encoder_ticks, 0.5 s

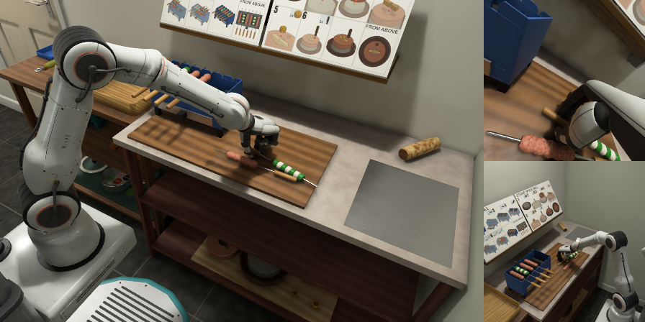R joints 30 21 109 43 17 -64, 649 -263 887, 6 -2 -100, 97 -22 6, 24, tips 21 44 176, 34 89 178, 9 89 178, -14 57 93, -31 56 85. Torso joints 470. Base. Camera -221 -645 1678, 67 33 -66, 47 -88 3
2386,2291,3288,2538,2242,1322,24,21,44,176,34,89,178,9,89,178,-14,57,93,-31,56,85,470,0,0,2048

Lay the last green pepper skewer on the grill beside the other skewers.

2386,2292,3289,2545,2240,1316,2,21,49,176,34,83,178,9,80,178,-14,57,92,-30,56,85,470,0,0,2048
